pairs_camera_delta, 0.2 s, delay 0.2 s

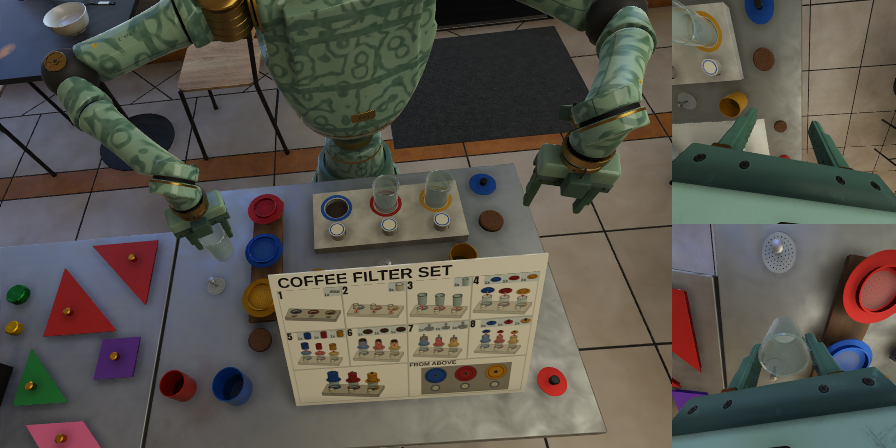R -268 30 911, 8 51 85, 91 -39 15, 58. L 384 -39 735, 9 51 86, 97 17 -20, 72. Base. Camera 838, -9 -51 -85

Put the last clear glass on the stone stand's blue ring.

R: position x=+7 y=-18 z=-25 grip=-6 | L: position x=+0 y=+0 z=+0 | base forward=+0 left=+0 turn_left=+0.0
